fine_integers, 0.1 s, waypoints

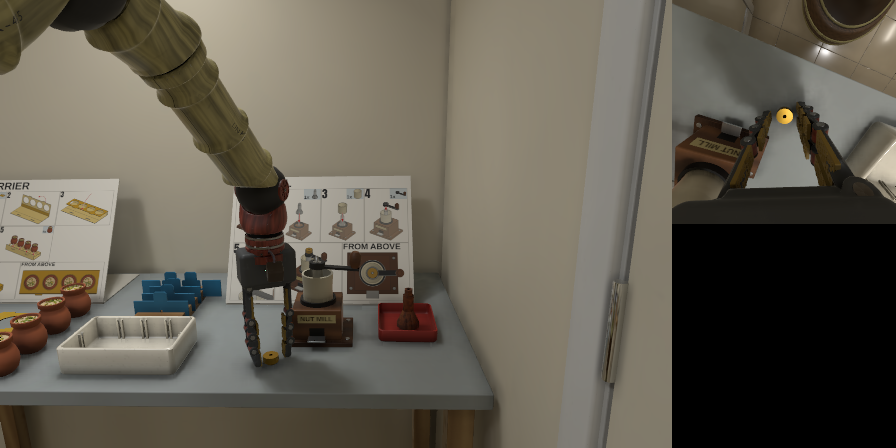R 639 -3 30, 0 0 -100, -64 77 0, 41. Camera -50 -372 444, 91 32 -25, 33 -94 -2
63948,-301,3017,-10685,29538,-1,4118

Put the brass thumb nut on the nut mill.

63854,-245,2523,-10681,29526,-9,4119
